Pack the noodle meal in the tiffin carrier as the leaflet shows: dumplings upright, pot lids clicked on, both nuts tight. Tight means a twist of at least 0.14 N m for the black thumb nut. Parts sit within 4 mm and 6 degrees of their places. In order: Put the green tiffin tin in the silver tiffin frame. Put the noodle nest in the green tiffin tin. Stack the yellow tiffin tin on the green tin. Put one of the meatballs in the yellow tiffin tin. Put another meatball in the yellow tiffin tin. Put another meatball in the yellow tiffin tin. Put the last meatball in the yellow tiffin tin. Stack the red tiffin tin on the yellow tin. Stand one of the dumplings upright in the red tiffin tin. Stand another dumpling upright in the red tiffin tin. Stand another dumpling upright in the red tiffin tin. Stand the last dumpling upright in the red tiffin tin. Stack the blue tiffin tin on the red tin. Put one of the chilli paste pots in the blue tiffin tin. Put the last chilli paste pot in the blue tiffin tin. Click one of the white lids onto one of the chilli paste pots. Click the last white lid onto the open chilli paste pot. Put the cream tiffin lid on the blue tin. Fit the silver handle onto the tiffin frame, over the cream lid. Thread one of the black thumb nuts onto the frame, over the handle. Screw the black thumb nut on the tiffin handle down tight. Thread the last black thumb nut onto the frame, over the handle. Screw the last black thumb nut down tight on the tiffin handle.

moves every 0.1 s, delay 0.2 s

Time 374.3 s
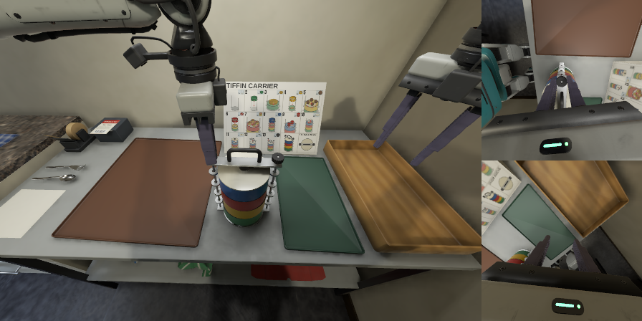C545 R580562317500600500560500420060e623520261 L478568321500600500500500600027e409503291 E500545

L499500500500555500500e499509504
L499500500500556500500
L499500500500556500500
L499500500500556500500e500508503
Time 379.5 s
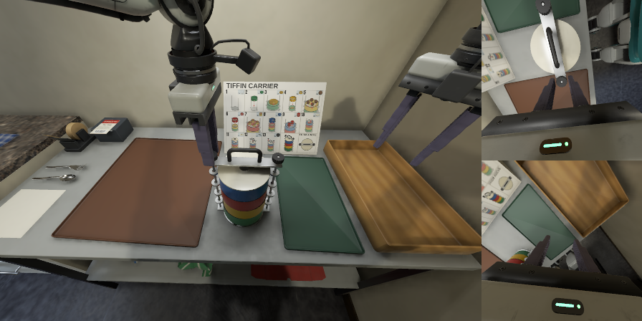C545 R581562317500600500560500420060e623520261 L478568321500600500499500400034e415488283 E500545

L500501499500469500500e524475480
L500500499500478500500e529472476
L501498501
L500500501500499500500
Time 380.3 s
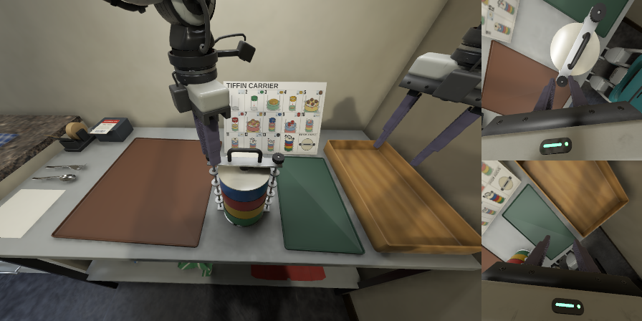C545 R581562317500600500560500420060e623520261 L478568321500600500553500415034e425477273 E500545

hold
L500500500500501500500
L500500500500517500495
L500500500500540500500
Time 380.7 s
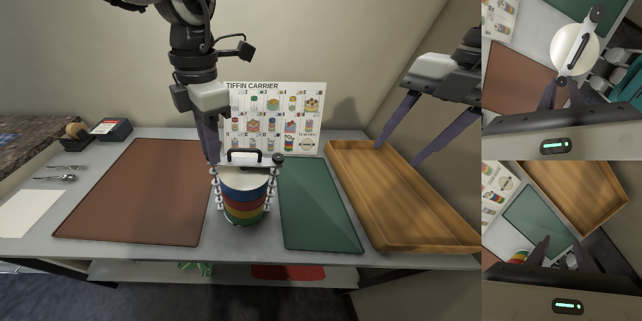C545 R581562317500600500560500420060e623520261 L478568321500600500553500415026e425478274 E500545

L500500500500553500500
L500500500500555500500
L500500500500555500500e488513511
L500500500500556500500
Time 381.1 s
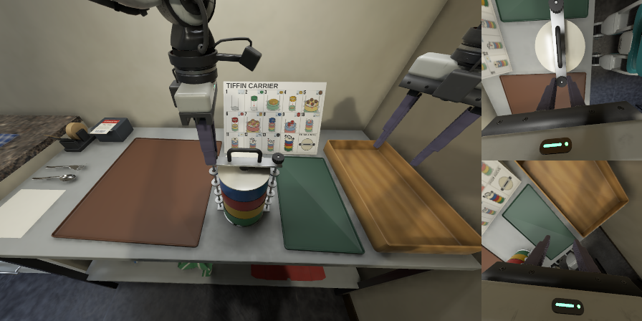C545 R581562317500600500560500420060e623520261 L478568321500600500493500400026e420481277 E500545

L500500500500556500500
L500500500500556500500
L500500500500555500500
L500500500500555500500e494513508
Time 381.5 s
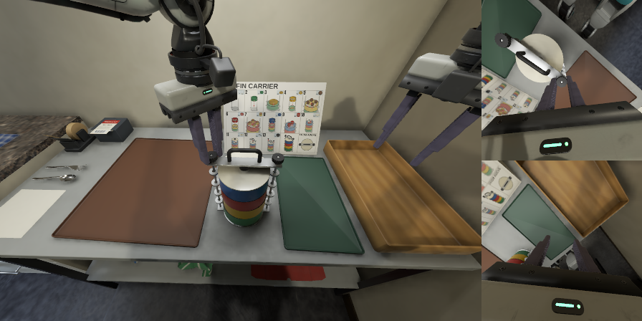C545 R581562317500600500560500420060e623520261 L478568321500600500420500440026e415488282 E500545

L500500500500556500500
L499500500500556500500
L499500500500555500500
L499500500500555500500e497511506
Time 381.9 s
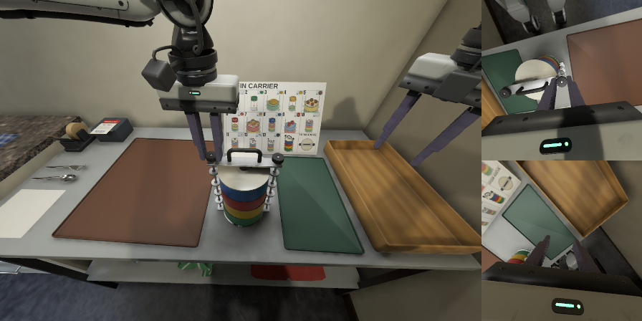C545 R581562317500600500560500420060e623520261 L478568321500600500402500522026e412495286 E500545

L499500500500556500500
L499500500501556500500
L499500500500556500500
L499500500500556500500e499510505
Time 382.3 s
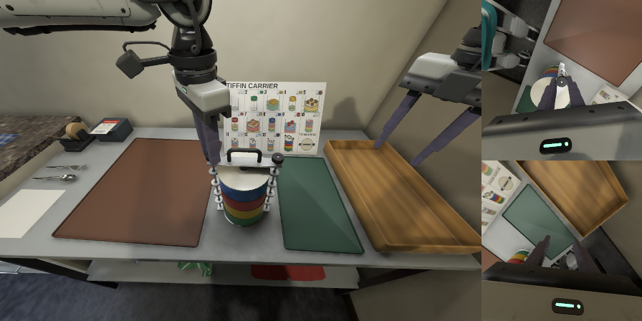C545 R581562317500600500560500420060e623520261 L478568321500600500453500588026e410501290 E500545

L499500500501555500500
L499500500501555500500
L499500500500556500500
L499500500500556500500e500509504
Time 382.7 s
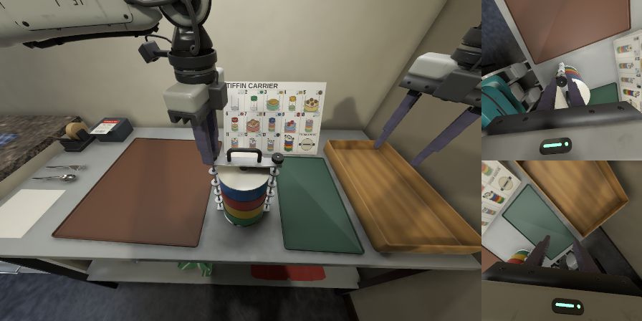C545 R580562317500600500560500420060e623520261 L478568321500600500536500593026e409506292 E500545

L499500500501556500500
L499500500501556500500
L500500500500555500500
L500500500500555500500e501507503
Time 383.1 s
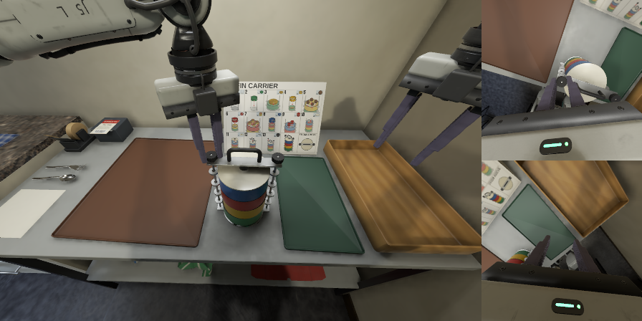C545 R580562317500600500560500420060e623520261 L478568321500600500595500533026e408511294 E500545

L500500500500556500500
L500500500500556500500
L500500500500545500500
L500500500500530500500
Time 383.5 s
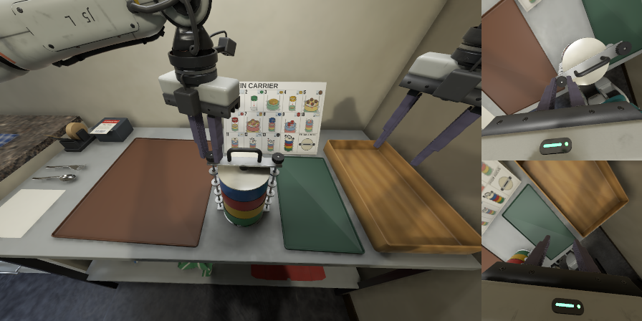C545 R581562317500600500560500420060e623520261 L478568321500600500587500450026e409515296 E500545

L500500500500522500500
L500500500500520500500
L500500500500520500500
L500500500500520500500e504521507
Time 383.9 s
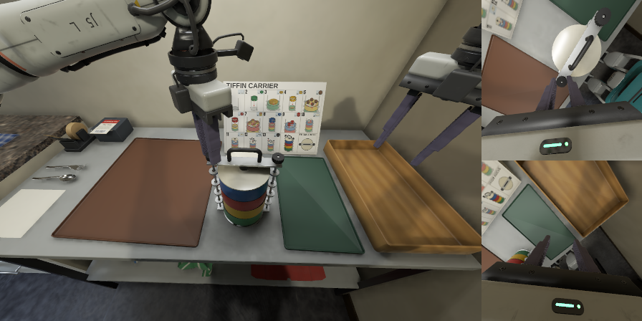C545 R581562317500600500560500420060e623520261 L478568321500600500556500417027e409518297 E500545

L500501500500513500500e505525508
hold
hold
hold
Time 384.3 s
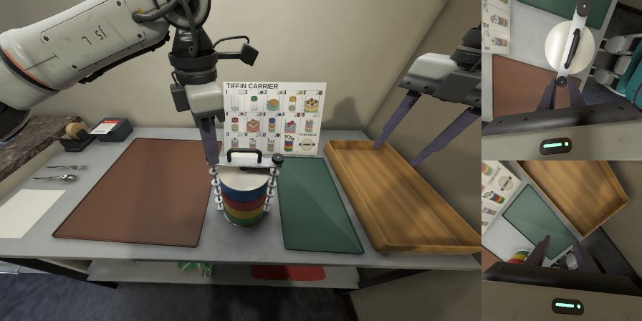C545 R581562317500600500560500420060e623520261 L478568321500600500536500407026e410525299 E500545

hold
L500501500500500500510
L500501500500500500507
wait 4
L500500500500492500500e498493498
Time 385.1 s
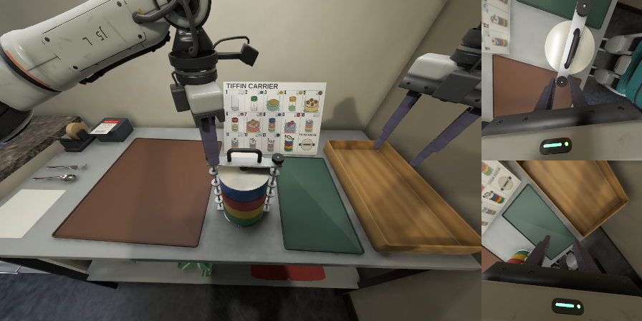C545 R581562317500600500560500420060e623520261 L478569321500600500536500407033e410525299 E500545

L500499500500475500500e497486496
L500499500500462500500e496478493
L500500500500458500500
L500499500500467500500
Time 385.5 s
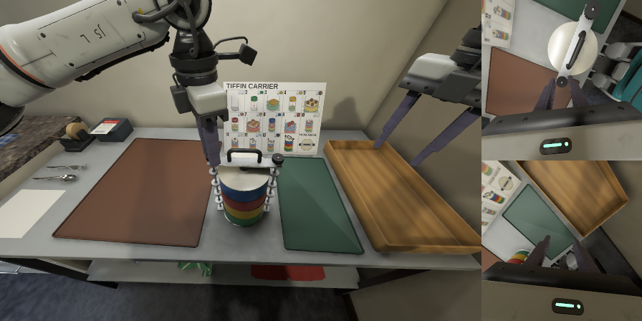C545 R581562317500600500560500420060e623520261 L478569321500600500552500415033e410522298 E500545

L500500500500484500500
hold
hold
L500500500500500499489
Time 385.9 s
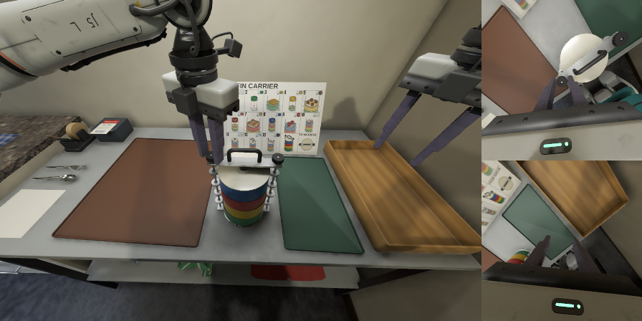C545 R581562317500600500560500420060e623520261 L478568321500600500585500447033e409517297 E500545

Le498496498
hold
hold
hold
